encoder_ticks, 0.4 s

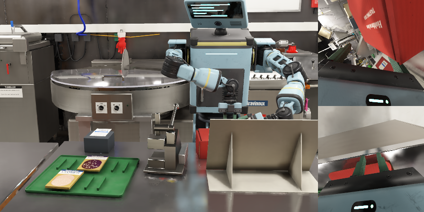R joints 100 6 -109 107 72 -74 103, 356 33 923, 18 1 -98, -4 100 0, 33. L joints 95 20 -123 51 13 54 123, 597 51 962, 5 -92 -38, 54 34 -77, 110. Torso joints 502. Base. Camera 2194 -175 1493, -97 -8 -24, -8 100 -1
3186,2119,808,3266,2870,1205,3217,33,3128,2274,646,2624,2196,2657,3452,110,502,0,0,2048

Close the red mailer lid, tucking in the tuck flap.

3178,2121,812,3208,2879,1218,3158,33,3127,2273,646,2624,2196,2658,3452,110,501,0,0,2048
